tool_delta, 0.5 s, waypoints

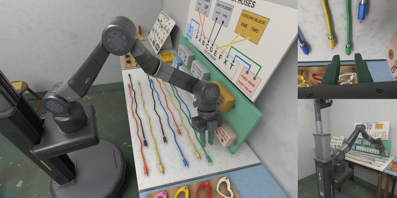R 242 566 345, 12 90 -42, 96 0 29, 25. Base. Camera 1439, 0 68 74, 100 0 0

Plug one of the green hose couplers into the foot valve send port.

R489502568504499510500 B500500500
